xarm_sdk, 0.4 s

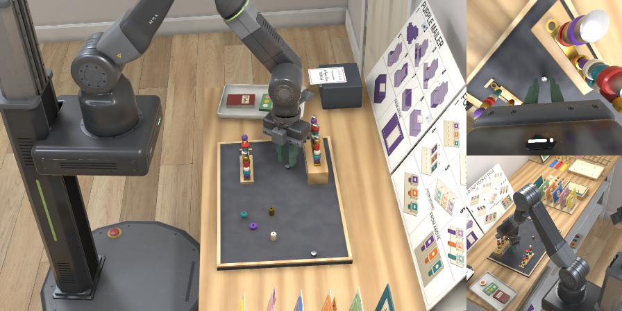R 527 -95 43, 0 0 -100, 87 -50 0, 21. Camera 597 -1517 1244, -11 76 -64, 99 9 -6
arm.set_servo_cartesian([526.5, -94.6, 43.3, -180.0, -0.1, 59.9])
arm.set_gripper_position(164)

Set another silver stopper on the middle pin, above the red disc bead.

arm.set_servo_cartesian([526.8, -94.7, 24.7, -180.0, -0.1, 59.9])
arm.set_gripper_position(2)
